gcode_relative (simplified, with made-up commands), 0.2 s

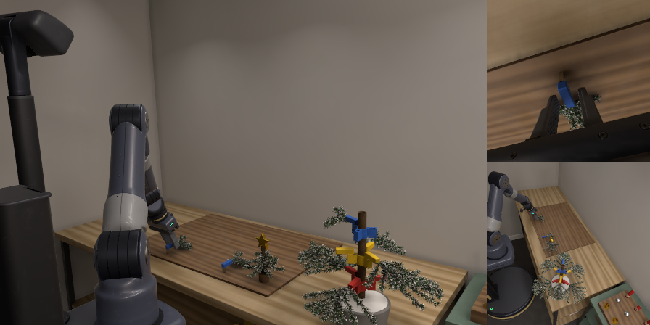R 463 303 38, 41 0 -91, 0 100 0, 30. Base. Camera -466 -814 590, 76 63 -18, 63 -77 -4

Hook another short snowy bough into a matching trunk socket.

G91 G1 X-0.4 Y0.5 Z0.1 A0.2 B0.1 C0.0 S0.7
